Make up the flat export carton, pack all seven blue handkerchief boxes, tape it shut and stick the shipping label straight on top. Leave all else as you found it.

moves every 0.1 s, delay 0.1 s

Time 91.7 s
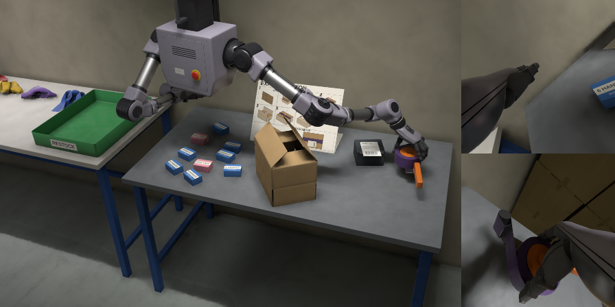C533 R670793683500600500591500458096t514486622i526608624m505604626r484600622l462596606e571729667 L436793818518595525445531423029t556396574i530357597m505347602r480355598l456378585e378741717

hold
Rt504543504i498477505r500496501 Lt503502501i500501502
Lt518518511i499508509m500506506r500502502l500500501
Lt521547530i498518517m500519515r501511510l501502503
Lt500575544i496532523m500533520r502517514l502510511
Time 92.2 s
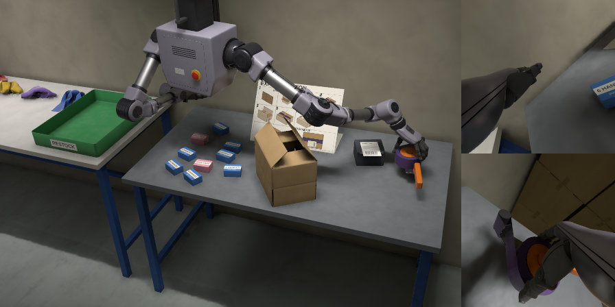C533 R670793683500600500591500458096t515485622i526608624m505604626r484600622l462596606e571729667 L436793818518595525445531423039t573414586i529365606m505354609r480359601l456379586e378741717

Lt457589540i497525517m500533515r503530519l504516515
Lt442572520m500527508r502522513l504516514
Lt459540504i499509504r502515507
Lt483519497m500507501r501509503
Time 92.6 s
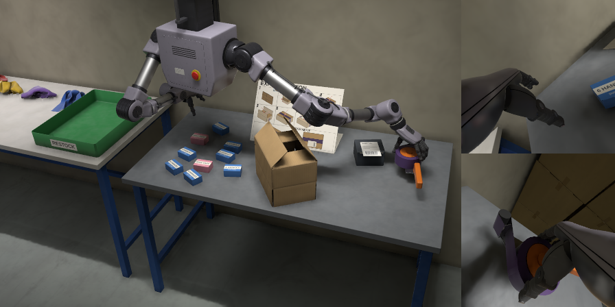C533 R670793683500600500591500458096t515485622i526608624m505604626r484600622l461597606e571729667 L436793818518595525445531423096t529502626i526391623m505390625r483386619l460395601e378741717

Lt491506498
R501496500 L501498500
R501489500e500490499 L500491500e500491500
R501480500e500481498 L501482500e500482500
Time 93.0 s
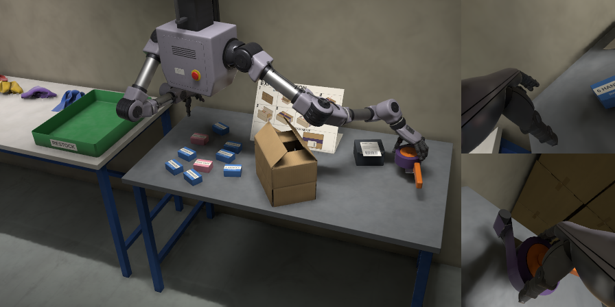C533 R670792683500600500591500458096t515485622i526608624m505604626r484600622l461597606e571729667 L436793818518595525444531423096t516512623i526395624m505393625r484393621l460399604e378741717

R501474500e500475498 L501476500e500476500
R500477500e500477499 L501478500e500478500
R500481500e500481501 L500483500e500480500
R501489499 L500491500
